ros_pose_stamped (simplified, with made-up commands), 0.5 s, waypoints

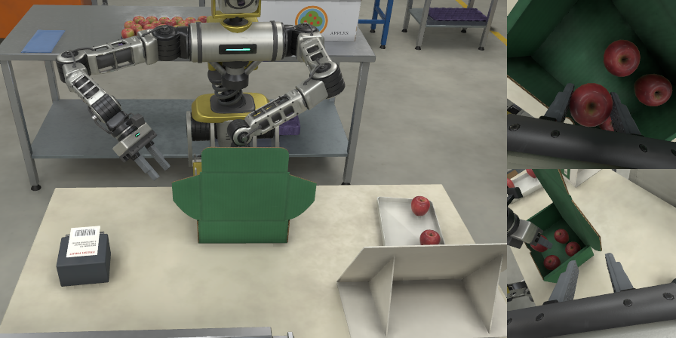R 517 -245 226, 38 61 -70, 85 -53 0, 42. L 450 -13 73, 9 6 -99, 47 -88 -1, 52. Base. Camera 1730 -169 1062, -81 12 -57, 12 99 3
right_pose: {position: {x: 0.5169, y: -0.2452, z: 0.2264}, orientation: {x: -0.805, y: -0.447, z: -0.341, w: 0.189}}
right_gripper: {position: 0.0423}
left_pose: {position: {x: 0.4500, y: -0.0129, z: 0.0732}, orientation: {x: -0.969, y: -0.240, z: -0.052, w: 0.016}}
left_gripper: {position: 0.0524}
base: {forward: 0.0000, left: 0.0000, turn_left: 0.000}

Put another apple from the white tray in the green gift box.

right_pose: {position: {x: 0.5165, y: -0.2449, z: 0.2265}, orientation: {x: -0.806, y: -0.445, z: -0.341, w: 0.188}}
left_pose: {position: {x: 0.4505, y: -0.0115, z: 0.0282}, orientation: {x: -0.969, y: -0.240, z: -0.054, w: 0.014}}
left_gripper: {position: 0.0467}
base: {forward: -0.0006, left: -0.0001, turn_left: 0.000}
